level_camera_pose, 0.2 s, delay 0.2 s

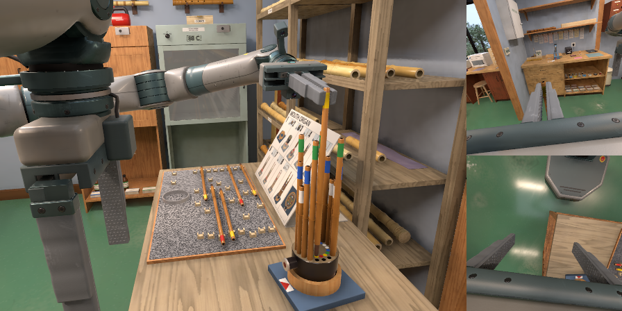R -140 212 277, 0 100 0, -14 0 99, 128. L 152 78 543, 23 18 -96, -97 0 -23, 9. Base. Camera 489, -1 31 95, 100 3 0
R465553319500600500486500599128 L538520386523518404403500477009 B500500500

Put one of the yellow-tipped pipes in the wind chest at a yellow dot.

L538521386523518404403500477000
